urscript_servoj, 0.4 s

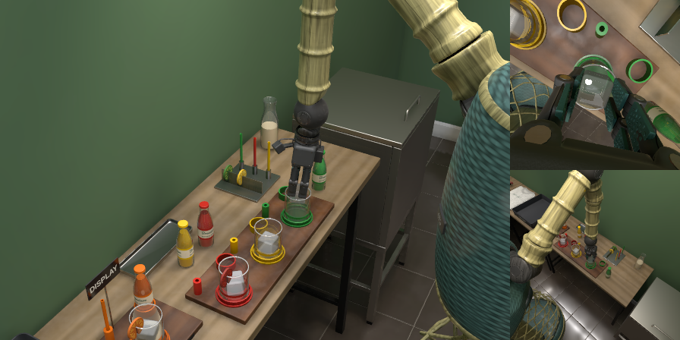R joints 139 22 -21 134 -5 5 -21, 469 -436 966, 9 -1 -100, -8 -100 0, 41. Torso joints 793. Base. Camera 463 911 1946, 8 -82 -57, -100 -9 0
servoj([2.4209, 0.3853, -0.3624, 2.3464, -0.0832, 0.0915, -0.3584])
rq_move(162)
set_torso([0.793])
set_base([0.000, 0.000, 0.0000])

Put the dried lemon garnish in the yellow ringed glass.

servoj([2.4376, 0.3814, -0.3682, 2.3487, -0.0841, 0.0777, -0.3586])
rq_move(200)
set_base([0.000, 0.000, 0.0003])
